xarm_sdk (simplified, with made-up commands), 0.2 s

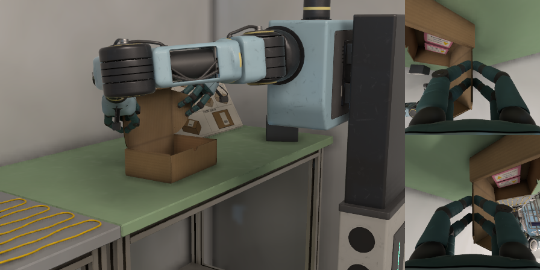R 525 -155 154, 37 64 -67, -85 53 3, 0, tips 18 -5 131, 19 7 131, -19 8 131, -19 -4 130. L 519 130 152, 40 -62 -67, 83 55 -1, 0, tips 18 5 131, 19 -7 131, -19 -7 130, -19 5 130. Base. Camera -431 1225 417, 53 -82 -20, -84 -54 0
right.set_servo_cartesian([525.2, -155.4, 154.0, 177.7, 47.7, -123.5])
right.set_gripper_position(0)
right.move_thumb(18.1, -5.1, 130.9)
right.move_index(18.6, 7.2, 131.2)
right.move_middle(-18.6, 7.8, 130.6)
right.move_ring(-18.6, -4.5, 129.8)
left.set_servo_cartesian([519.2, 130.1, 151.8, -179.1, 47.6, 124.2])
left.set_gripper_position(0)
left.move_thumb(18.2, 4.8, 130.6)
left.move_index(18.6, -7.5, 130.8)
left.move_middle(-18.6, -7.5, 130.3)
left.move_ring(-18.6, 4.8, 130.3)
base.move(0.0, 0.0, 0.0)

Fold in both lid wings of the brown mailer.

right.set_servo_cartesian([512.0, -143.6, 152.6, 178.3, 47.5, -144.0])
right.move_thumb(18.3, 19.9, 114.6)
right.move_index(18.6, -28.7, 104.2)
right.move_middle(-18.6, -27.4, 105.0)
right.move_ring(-18.6, 27.1, 104.9)
left.set_servo_cartesian([507.1, 117.7, 151.5, -179.0, 47.6, 145.2])
left.move_thumb(18.3, -19.6, 115.4)
left.move_index(18.6, 28.4, 103.4)
left.move_middle(-18.6, 26.6, 105.0)
left.move_ring(-18.6, -28.0, 105.4)
base.move(0.1, 0.0, 0.0)
